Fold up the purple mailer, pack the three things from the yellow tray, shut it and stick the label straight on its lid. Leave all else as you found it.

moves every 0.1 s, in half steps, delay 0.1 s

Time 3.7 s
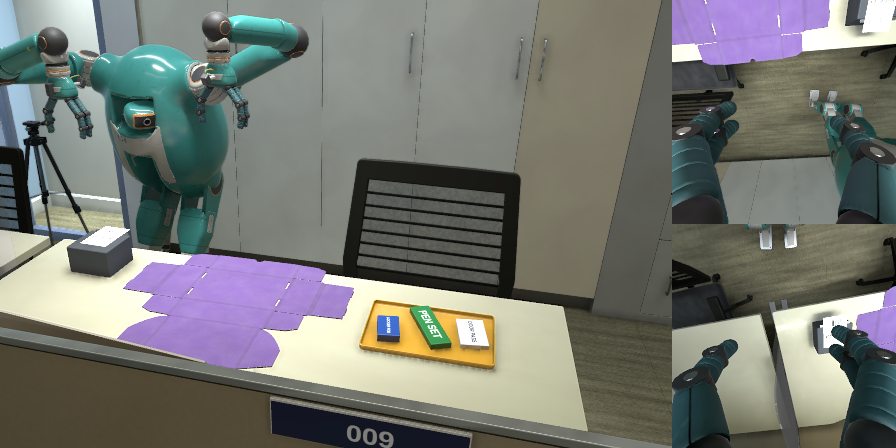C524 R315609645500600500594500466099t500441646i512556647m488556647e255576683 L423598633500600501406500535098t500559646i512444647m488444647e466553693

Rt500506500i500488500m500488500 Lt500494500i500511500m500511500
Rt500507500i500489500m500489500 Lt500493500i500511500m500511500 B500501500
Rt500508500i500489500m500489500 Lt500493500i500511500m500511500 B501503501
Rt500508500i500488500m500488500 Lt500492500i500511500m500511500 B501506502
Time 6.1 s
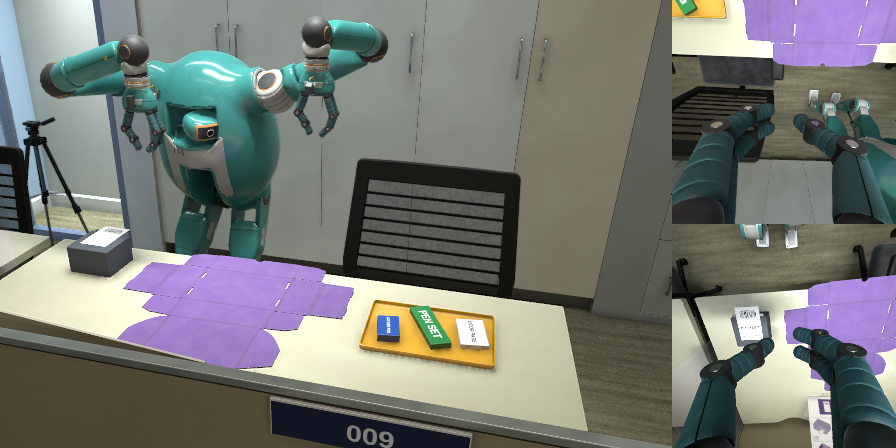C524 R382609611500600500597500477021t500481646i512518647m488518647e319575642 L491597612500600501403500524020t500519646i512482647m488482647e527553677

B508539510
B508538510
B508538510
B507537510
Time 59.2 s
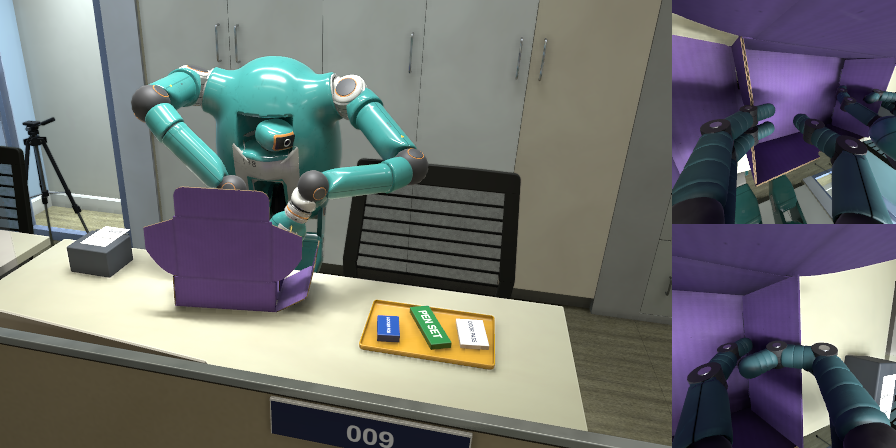C524 R407674565449581471415448502021t500455649i512478597m488507641e385583611 L458670567451587498413451506020t500519646i512482646m488482647e548620612

Ri500500501
R500504497
R500516497
R500528497
R501524498i500501501
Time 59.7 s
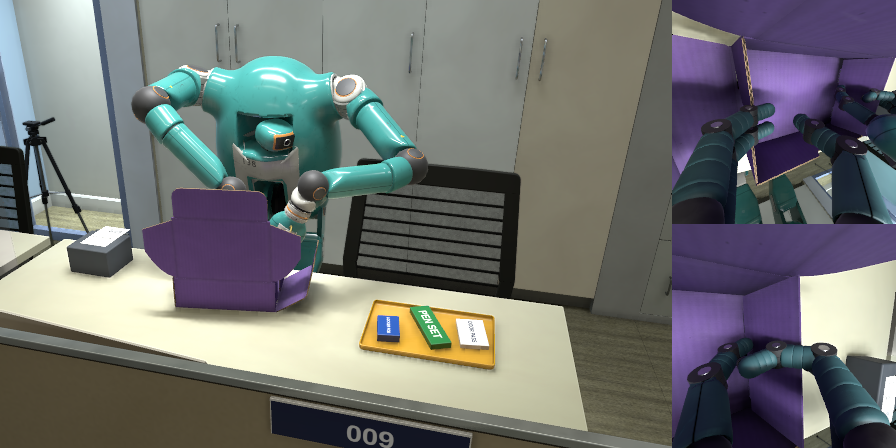C524 R407676565449581471415448503019t500457649i512477597m488507641e385584611 L458670567451587498413451506020t500519646i512482647m488481647e547620612

Rm500482489 Lm500499500
Rt500513499i500502502
Ri500502503
Rt500500499 Li500486502m500499500
Rt500495497i500502504m500481489
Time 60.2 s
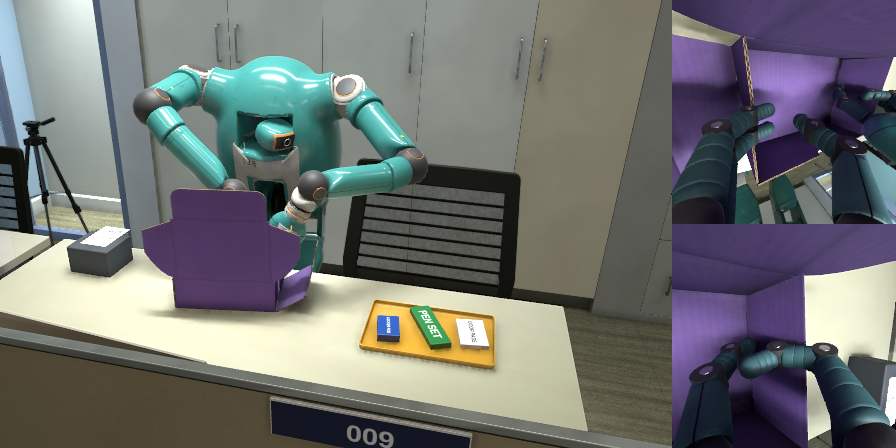C524 R408676565449581471415448503018t500459649i512478597m488509641e385585611 L458670567450587498413451506020t500519646i512482647m488482647e547620612

Ri500502505
Ri500502506
Ri500502507m500482490
Rt500500499
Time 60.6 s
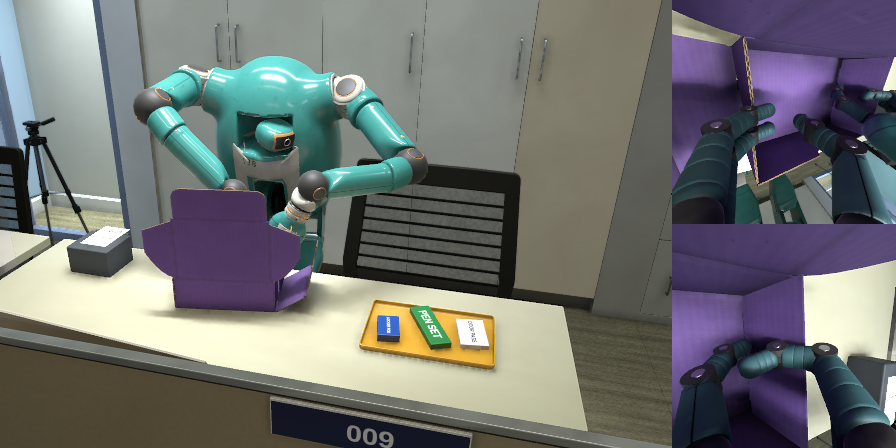C524 R407676565448580471415447503022t500454646i512478597m488508641e386585611 L458670567451587498413451506020t500519646i512482647m488482646e547620612

Rt500499499
Lm500498501
hold
Li500485503
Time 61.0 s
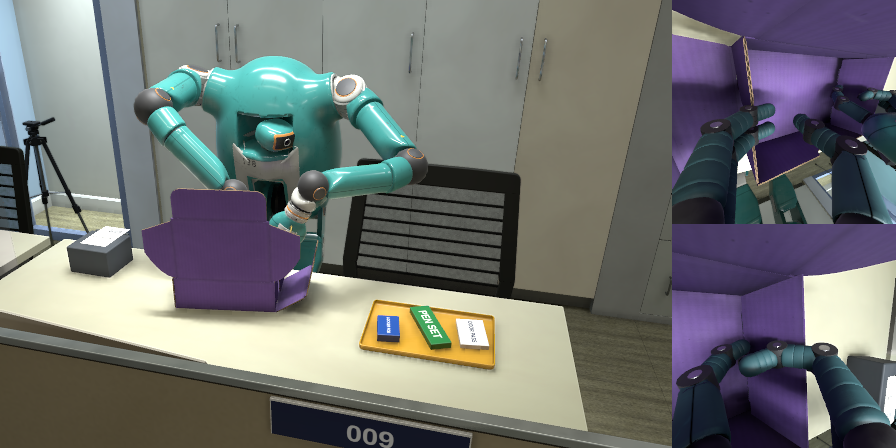C524 R407676565448580470416446504023t500453644i512478598m488508641e386585611 L458670567451587498413451506020t500519646i512482647m488482647e547620612

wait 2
Rt500506499i500501499
Rt500509499i500502498
Rt500508499i500502497
Lm500497500
Ri500501503
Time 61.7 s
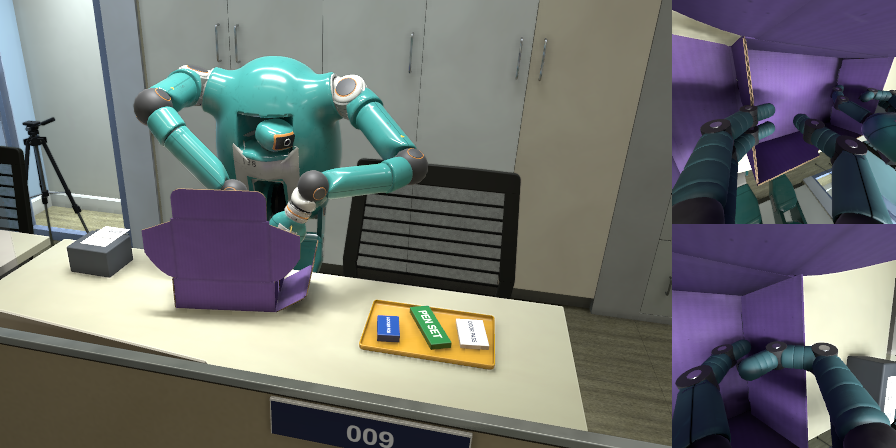C524 R407676565448580470416447503022t500454644i512479594m488508640e386585611 L458670567450587498413451506020t500519646i512482647m488482647e547620612

Ri500500507
Ri500500508 Lm500497501
hold
hold
Rt500510499i500501501 Lm500498501
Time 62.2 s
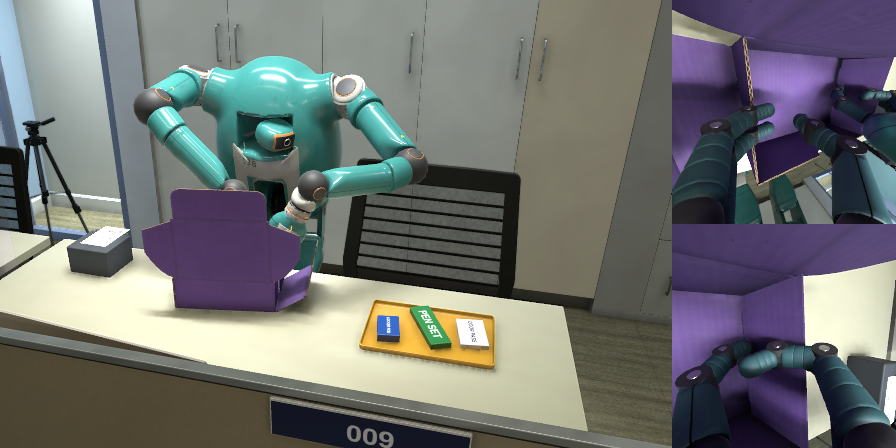C524 R407676565448580470416447504021t500455644i512478597m488508641e386585611 L458670567451587498413451506020t500519646i512482647m488482647e547620612

Rt500512499i500501500
hold
Rt500511499i500501501
Ri500501503
Ri500501504
Ri500501506 Li500486504
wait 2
Rt500509499i500501500
Rt500511499 Li500486503
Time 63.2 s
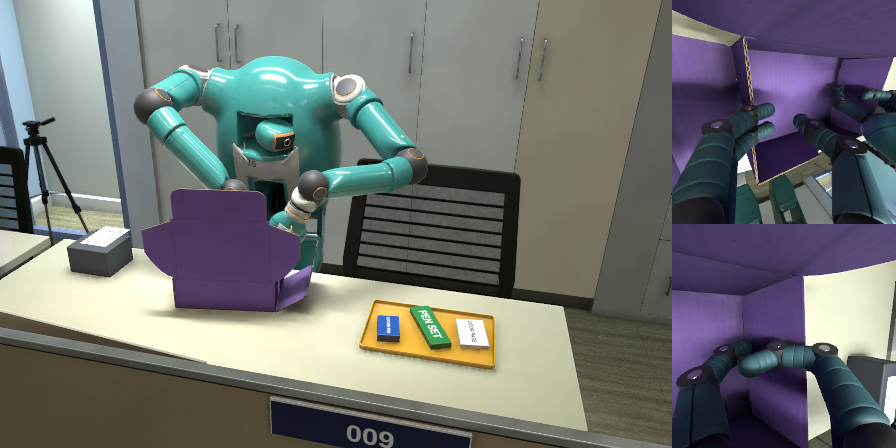C524 R407676565448580470416447503021t500455644i512478597m488508641e386585611 L458670567450587498413451506020t500519646i512482648m488482647e547620612

Lm500499500
Li500486502
Ri500500503
Ri500500505
Ri500499506 Li500486502
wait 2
R498514499500500483500 Li500487503
R498514499499500467500
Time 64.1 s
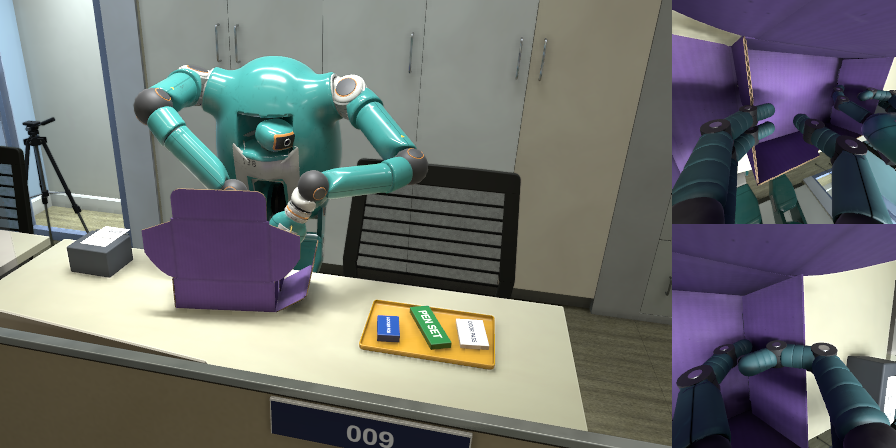C524 R407676565451582470413450503020t500456645i512477599m488509641e384584611 L458670567450587498413451506020t500519646i512482647m488482647e547620612

R498514499501502461500e434488511
R498516499501502461500t500504499i500505500
R498520499502500474500i500509502
R498526499t500506499i500509502
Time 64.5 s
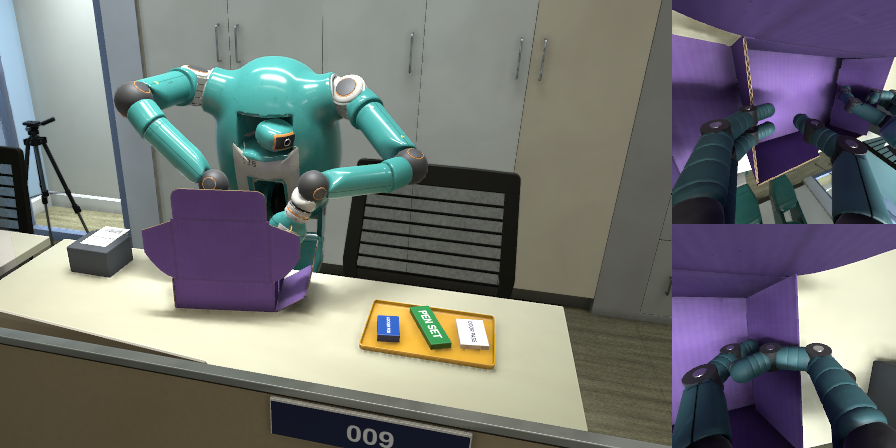C524 R408676565470591470405470504012t500463644i512475591m488510641e373581613 L458670567450587498413451506020t500519646i512482647m488482647e547620612

R501526498t500507499i500507507
Ri500506514
Rt500506498 L500520500m500498501
hold
R498524499501500498500 Li500488503
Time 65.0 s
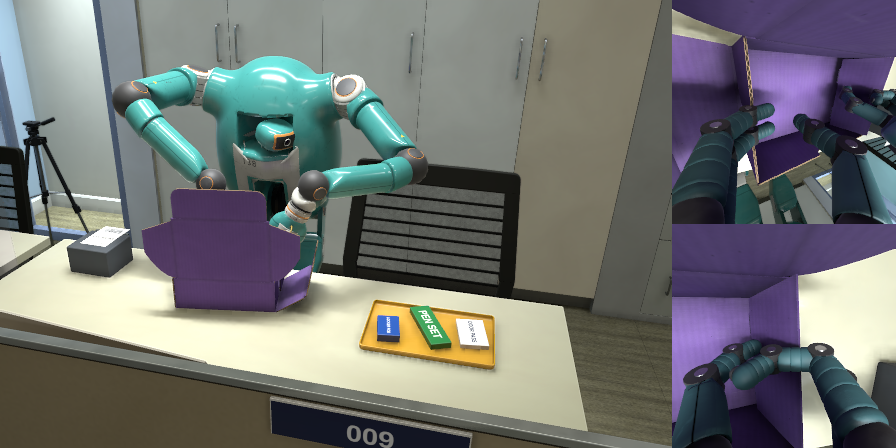C524 R408676565471591470404471504010t500467643i512477589m488511641e372581613 L458670567450587498413451506020t500519646i512482647m488482647e547620612

R496526499502500511500
R496526499503502522500
R493524500505502531500
R493524500503500532500t500504499i500501509 Lm500497500
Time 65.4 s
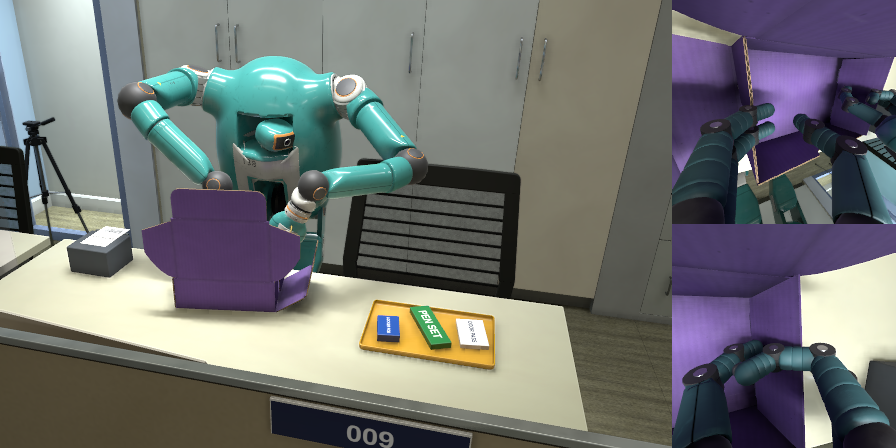C524 R408676565460586470409459504009t500468642i512478593m488511641e381583611 L458670567450587498413451506020t500519646i512482647m488483647e547620612

R490522500503500532500i500501509 Li500488503
R488520499505502531500i500501508
R490518500504502521500i500501509
Rt500505500i500502507
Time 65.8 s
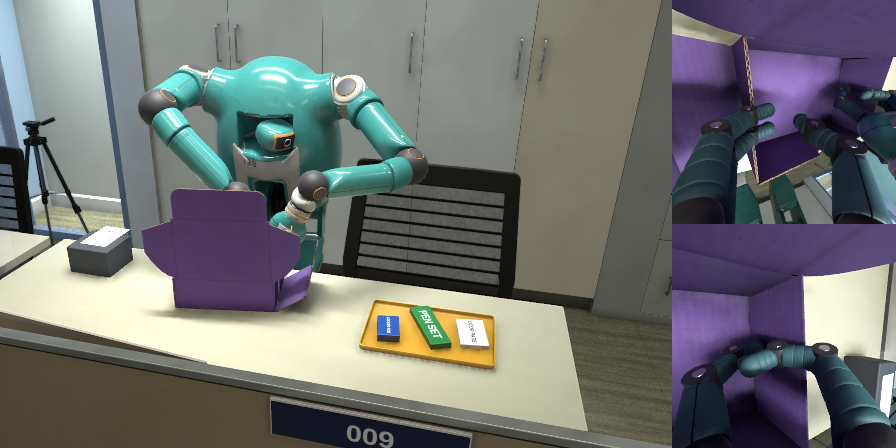C524 R407677565441575470421439504008t500468641i512478599m488508641e391586610 L458670567451587498413451506020t500519646i512482647m488482646e547620612

Ri500502503 Lm500497501
hold
Rt500498500i500501494
Rt500509499i500502494
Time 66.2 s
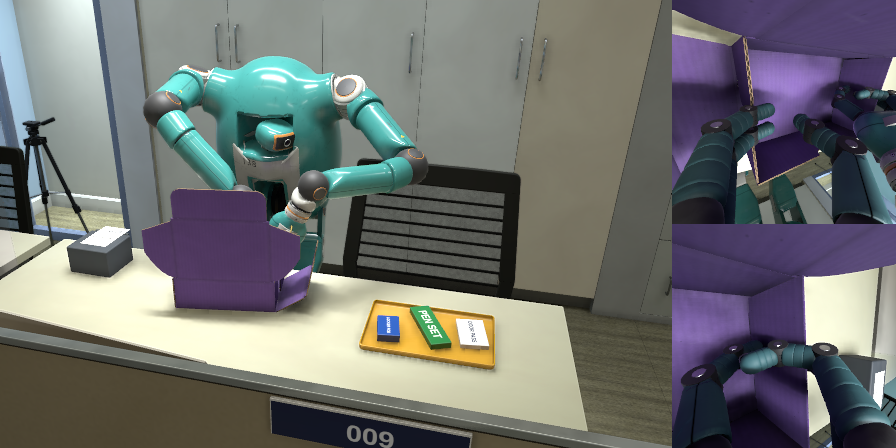C524 R407677565440575470421439503008t500468641i512478600m488508641e391586610 L458670567450587498413451506020t500519646i512482647m488482646e547620612

Ri500502494
Ri500502497m500484491
Ri500501501
Ri500500507
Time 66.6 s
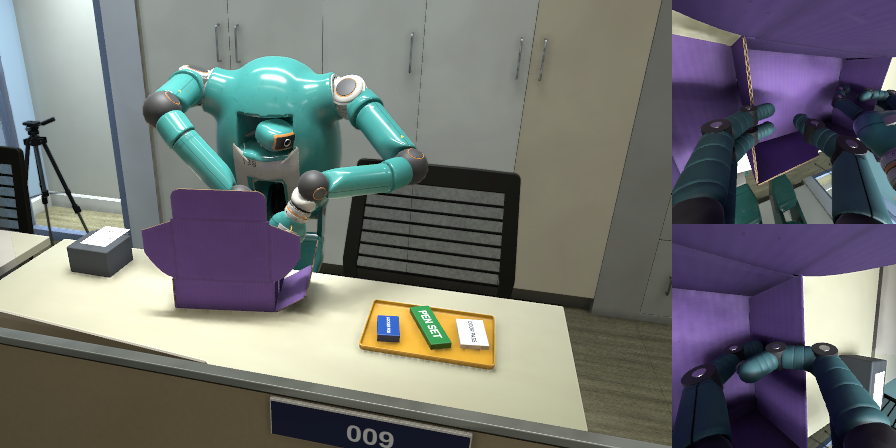C524 R407677565441575471421439503008t500468641i512479593m488507640e391587610 L458670567450587498413451506020t500519646i512482647m488482647e547620612

Li500489502
hold
R493516500
Ri500500503
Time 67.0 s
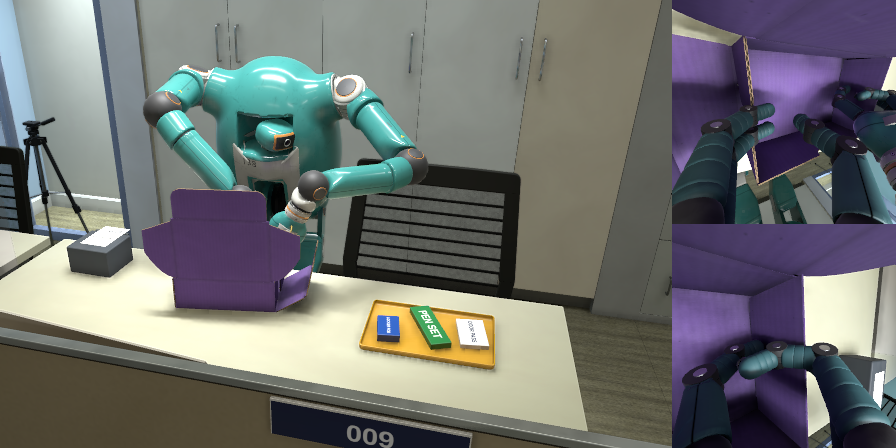C524 R407677565440575471421438503007t500469642i512478597m488507640e391587610 L458670567451587498413451506020t500519646i512482647m488482647e547620612

hold
Rt500508499i500500504
Ri500500504
R493516500500500503500
R493516500502502511500i500502504
R493516500503502520500
R493516500503502522500
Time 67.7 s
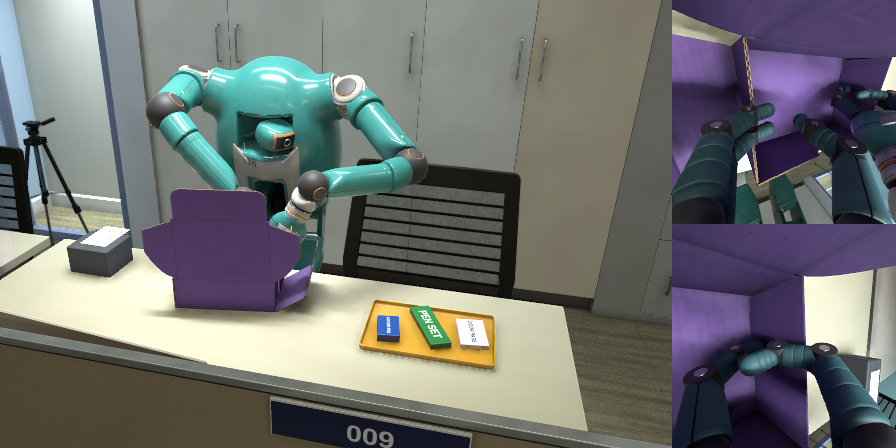C524 R407677565435570471426433503006t500469642i512478600m488507640e395588610 L458670567450587498413451506020t500519646i512482647m488482647e547620612

R490514500503500522500i500501496
R490512500502500517500i500500493
Ri500500492 Lm500497501
Ri500499498m500485491
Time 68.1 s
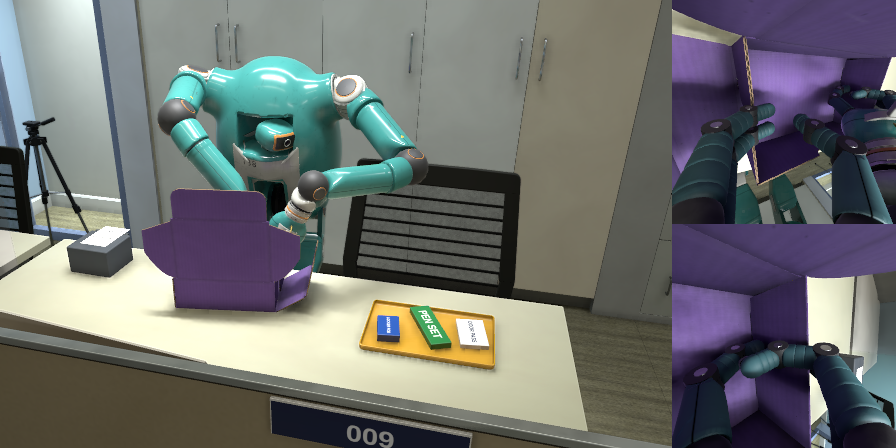C524 R407677565429564471433426502006t500470641i512479594m488506640e400591611 L458670567451587498413451506020t500519646i512482647m488482647e547620612

Ri500499502
Rt500506500i500499504
R492512501502502511500
R492514501501502518500
R492518501
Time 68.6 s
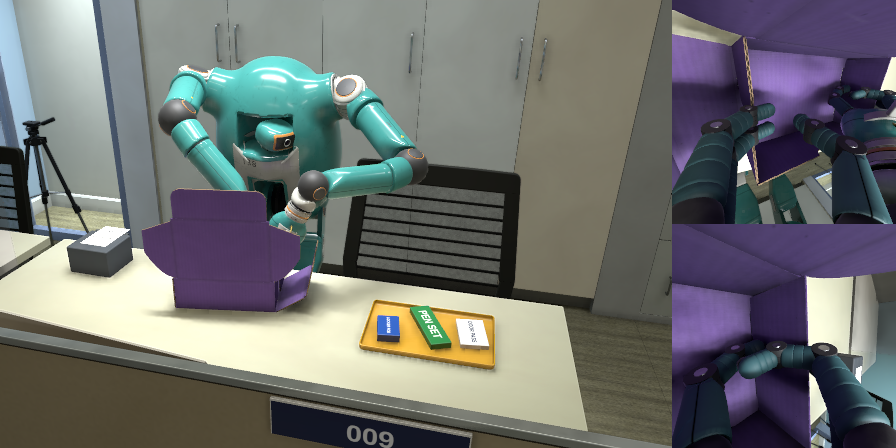C524 R407677565428563471434425503005t500470641i512478597m488506640e401592611 L458670567451587498413451506020t500519646i512482647m488482647e547620612

R492520501
hold
hold
R490516500
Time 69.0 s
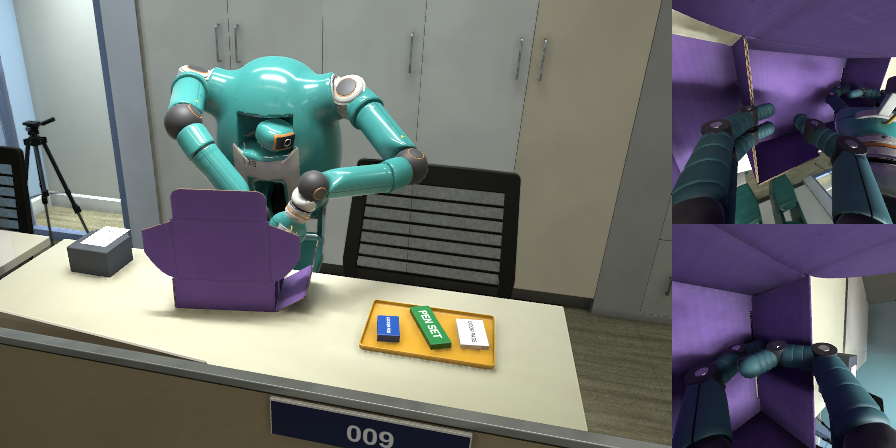C524 R407678565425560471437422503003t500472640i512478597m488507640e403594611 L458670567450587498413451506020t500519646i512482647m488482647e547620612

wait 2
R492520501
R492524501
R492528501
R493528502
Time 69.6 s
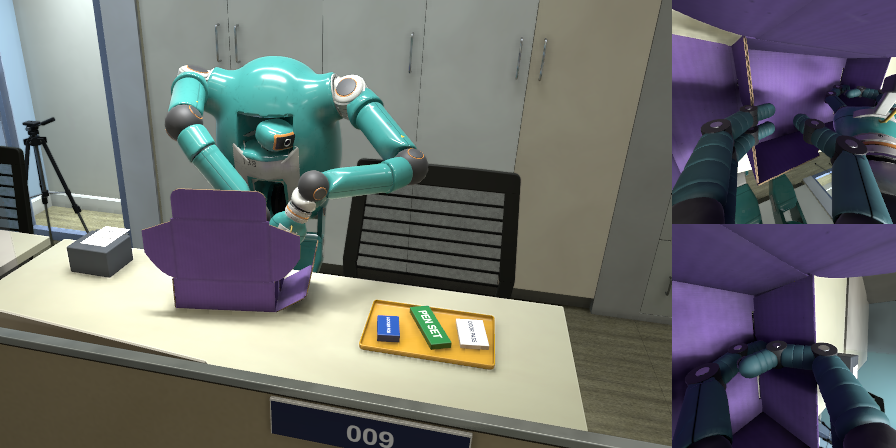C524 R407678565425560471437422503002t500474639i512478597m488508641e404595612 L458670567450587498413451506020t500519646i512482647m488482647e547620612

Li500488503
hold
hold
R494524501502500497500
R496524502501500488500
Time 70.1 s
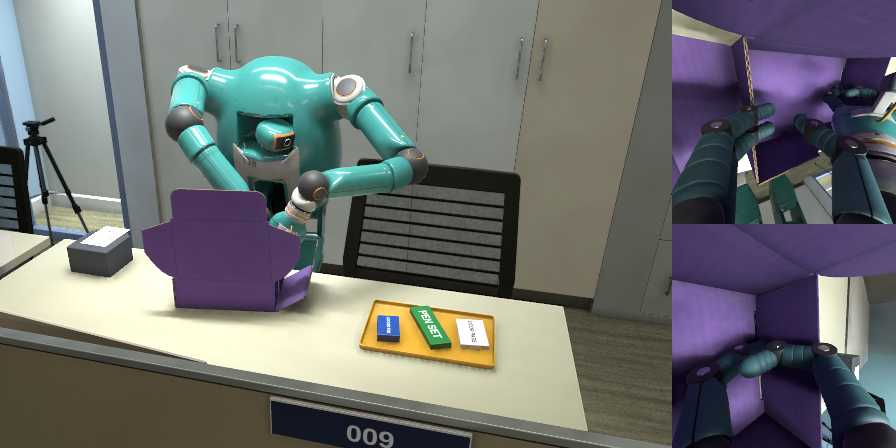C524 R407679565426560471436423503002t500475639i512478597m488509640e403595611 L458670567450587498413451506020t500519646i512482647m488482647e547620612

R499522502500502483500
R500524503502502481500t500503500i500502501 Lm500497501
R502524501502502477500t500504499i500503502
R502524501502502474500t500505499
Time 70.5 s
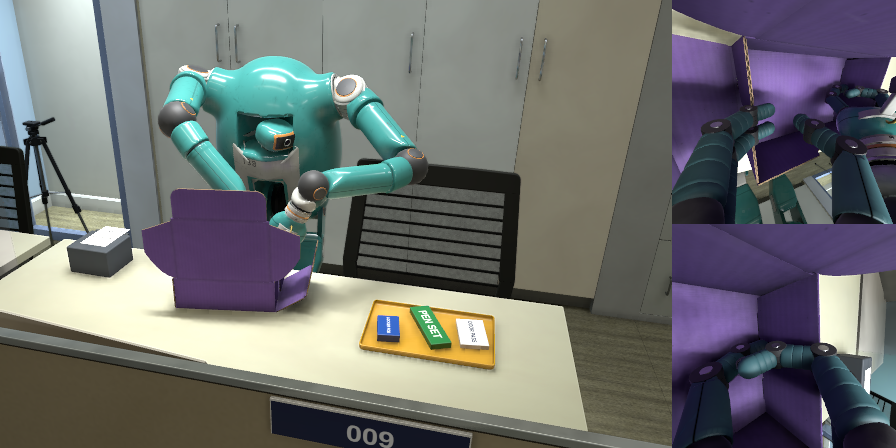C524 R408679565433568471428430503002t500476641i512478597m488511642e398592611 L458670567450587498413451506020t500519646i512482647m488482647e547620612

R502524501502500474500t500505499i500503503
R500526500500500473500i500503504
R500526500500502473500
R500526500500502473500 Lm500497501
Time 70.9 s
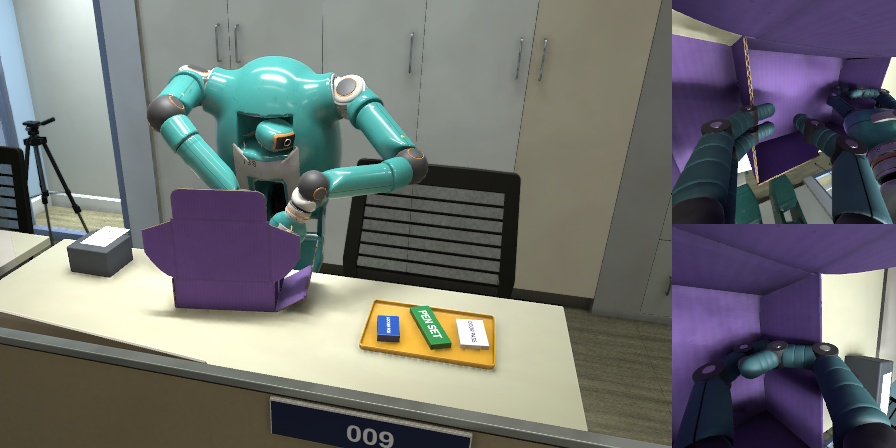C524 R409679565442576470420441503001t500479640i512479597m488516644e392589610 L458670567450587498413451506020t500519646i512482647m488482647e547620612

hold
R497528500502500487500
hold
hold
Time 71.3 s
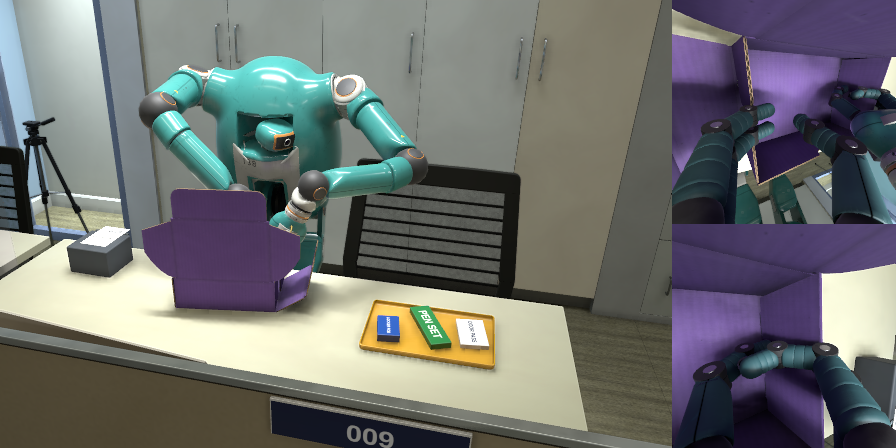C524 R410679565449581471415447504002t500480640i512479597m488519645e388587610 L458670567450587498413451506020t500519646i512482647m488482647e547620612

Rt500510499i500500501 Li500489502
Rt500518498i500499502
hold
Ri500500503
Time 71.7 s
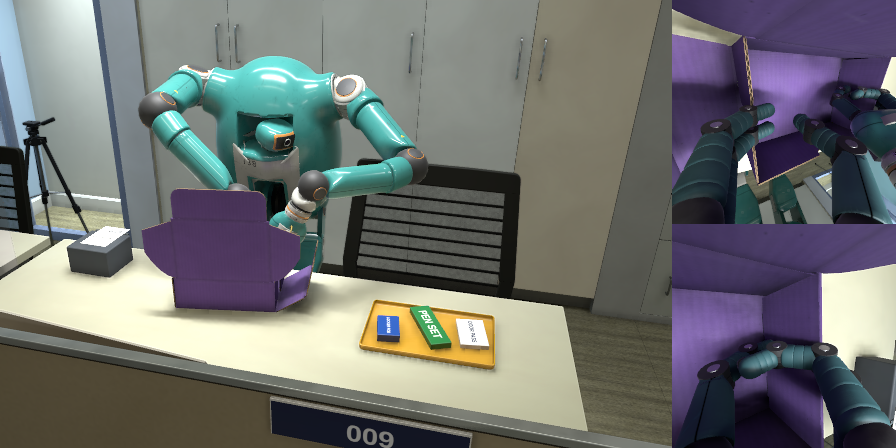C524 R410679565449581471415448504000t500490640i512477597m488519645e388587610 L458670567450587498413451506020t500519646i512482647m488482647e547620612

Ri500502503
Ri500504503 Lm500497500
Ri500505503
hold
hold
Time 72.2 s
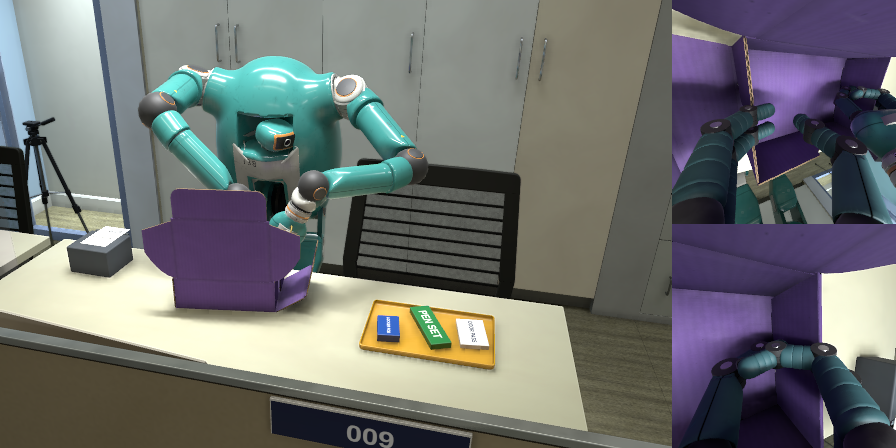C524 R410679565449581471415448503000t500496639i512478596m488519645e388587610 L458670567450587498413451506020t500519646i512482647m488482646e547620612

R493528500502500501500
R492530501502500511500
R490532500502500511500 Lm500497501
R490532500502500507500i500499500
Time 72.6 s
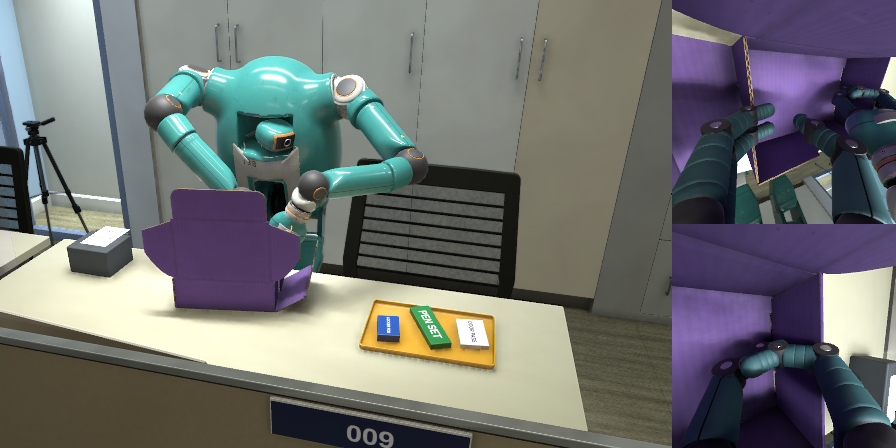C524 R410680565442576470420440503000t500496639i512480598m488519645e393589610 L458670567450587498413451506020t500519646i512482647m488482646e547620612

R489532502502502504500i500497499
R489532502503502502500i500495497
Ri500494496
Ri500496495
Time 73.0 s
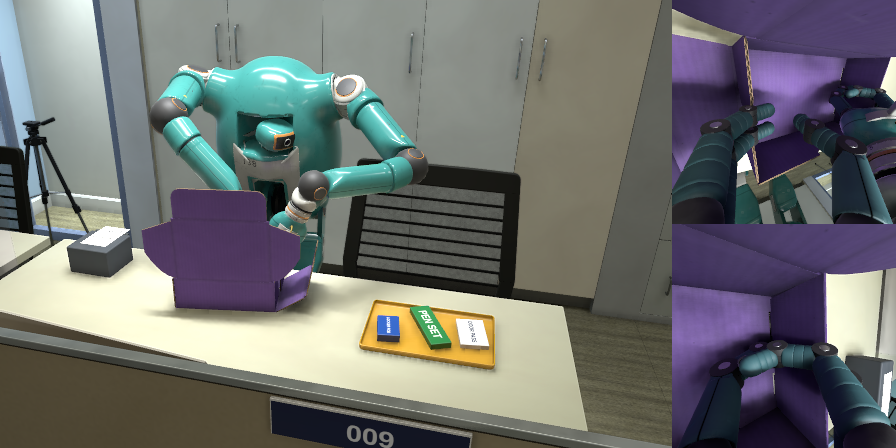C524 R410680565440574470422438503000t500496637i512476597m488519644e395591610 L458670567450587498413451506020t500519646i512482647m488482647e547620612

Ri500499497
hold
hold
R493520502i500505503
R498510503502502497500i500507505
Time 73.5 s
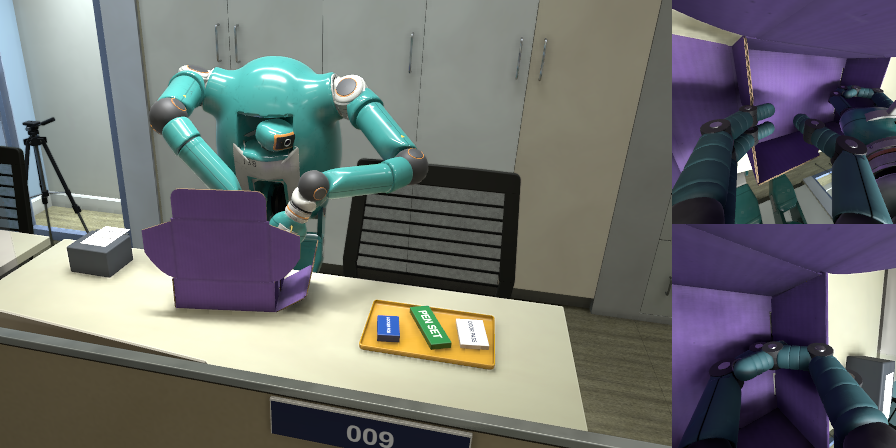C524 R410680565440575471421438503000t500496637i512476595m488519644e394591610 L458670567450587498413451506020t500519646i512482647m488482647e547620612

R499504502502502484500i500508505
R496498502500502470500i500508505 Li500489503m500497501
R492494501497502463500
R491492498498502459500i500507507
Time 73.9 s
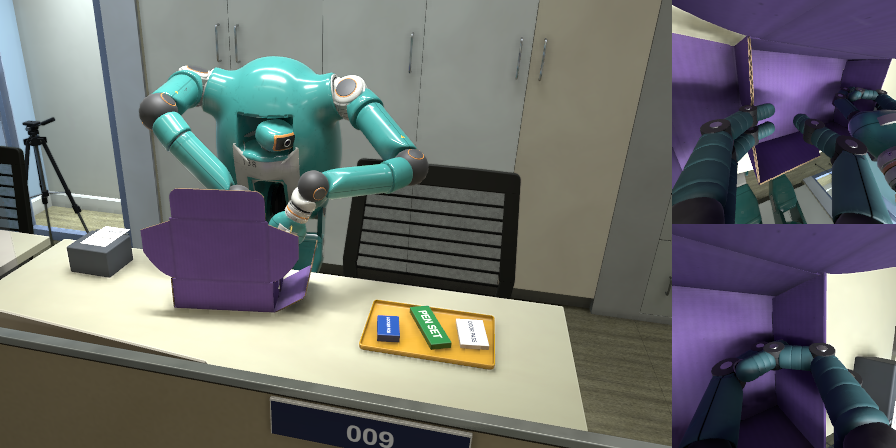C524 R410679565453583470412452503000t500496639i512478594m488520646e385586611 L458670567451587498413451506020t500519646i512482647m488482647e547620612

R491496498500500460500
R488498499499500462500e425482517 Li500490503
R488502499501502466500
R488508499502502471500
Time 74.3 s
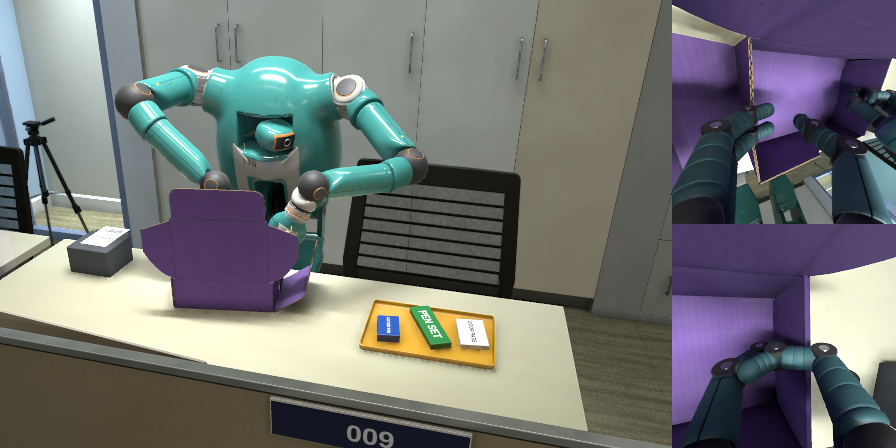C524 R409677565474592469403474504000t500495640i512478593m488517646e371581613 L458669567450587498413451506021t500519646i512481647m488482647e547620612

R490510500502500481500 Li500491502m500498501
R493512500
R494514501502502494500i500500508
Ri500501509
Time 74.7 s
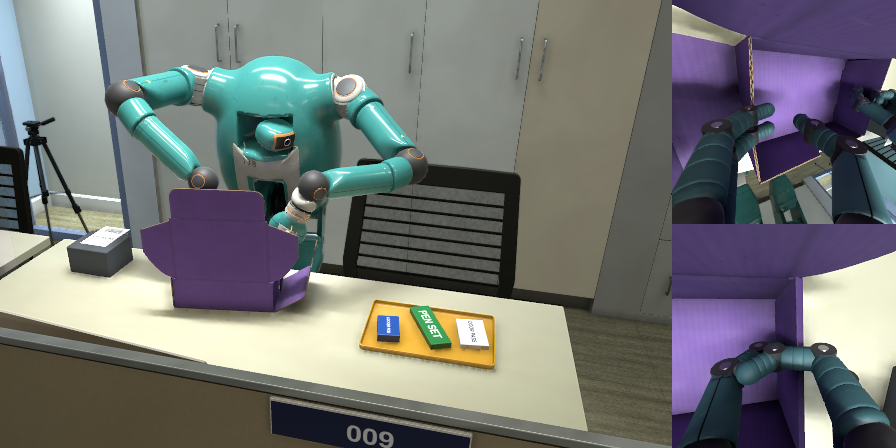C524 R409676565481593469402481504000t500494641i512478591m488516645e367581615 L458670567450587498413451506020t500519646i512482647m488482647e547620612

Ri500502511 Li500491502
R497514500t500505497i500506514
R497514500502500497500t500506497i500507515
R497518500502500507500
R497522500504500515500 Lm500497500
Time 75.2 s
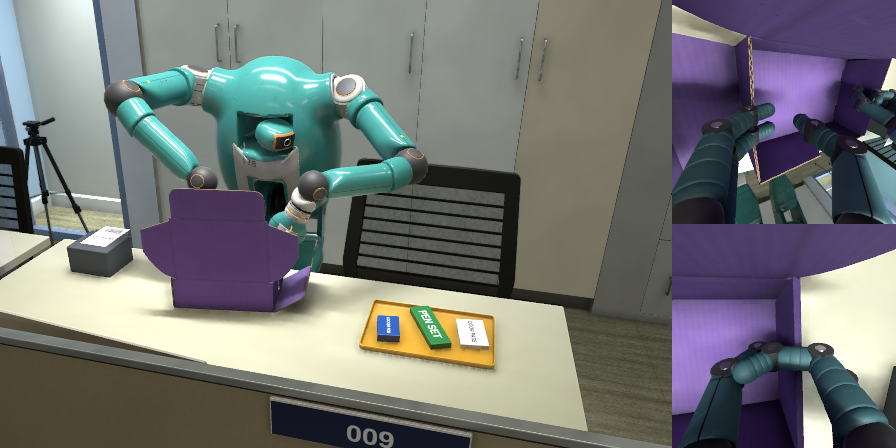C524 R408676565480593469402480504000t500494640i512476593m488515645e368581614 L458670567450587498413451506020t500519646i512482647m488483647e547620612

R497526500504502518500
R496530499504502515500 Li500491501
R496532499505500514500
R494536501504500511500i500501502 Lm500496501
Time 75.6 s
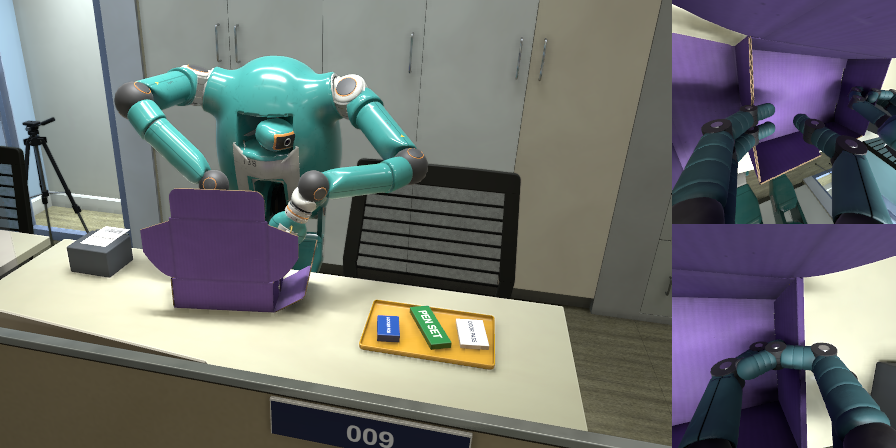C524 R408677565467589469406466504000t500495640i512478596m488514645e376582612 L458670567450587498413451506020t500519646i512482647m488483646e547620612

R494538501505502506500
R494538501506502502500
Ri500499502 Li500492502
Ri500498504 Lm500495501
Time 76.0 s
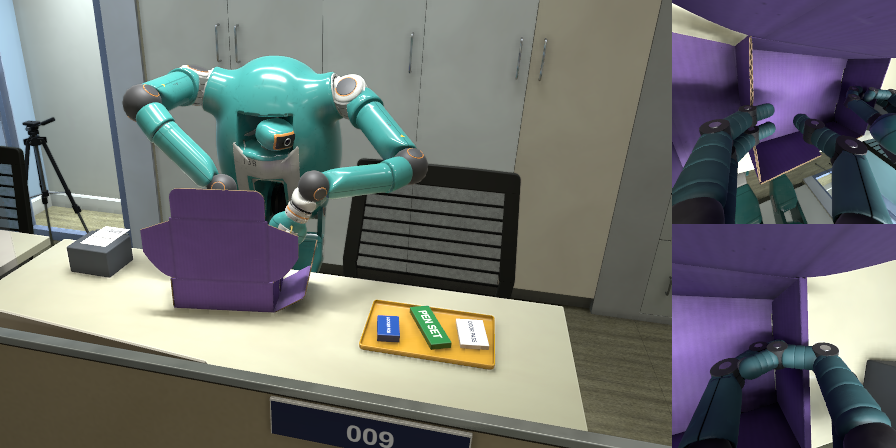C524 R408677565461587469408460504000t500494640i512479596m488515644e379583612 L458670567451587498413451506020t500519646i512481646m488483646e547620612

Ri500498505
hold
Rt500489501i500501501m500502499 Li500492503
Rt500483502i500503500m500513501 Lm500494502
Rt500486501i500504500m500516502
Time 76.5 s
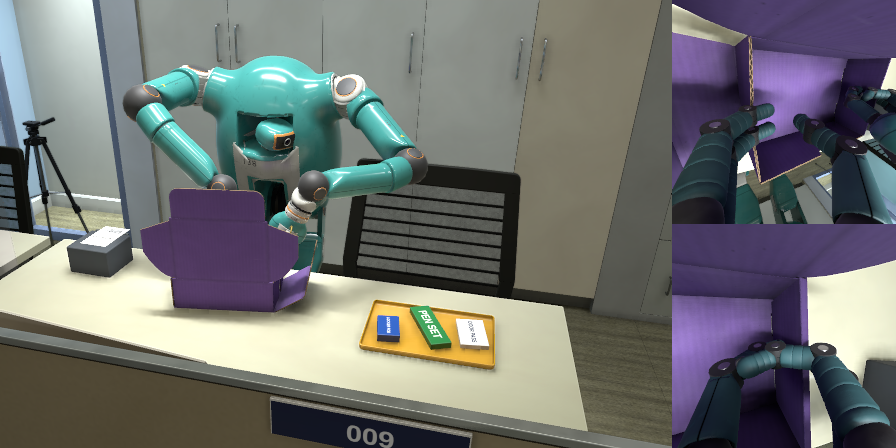C524 R408677565461587469408460504000t500491640i512477596m488516644e379583612 L458670567451587498413451506020t500519646i512482647m488483646e547620612

Rt500484501i500503502m500519502 Li500492502
Rt500482501i500501504m500518501
Rt500485501i500498505m500514499
Rt500491501i500496504m500507500 Li500493502
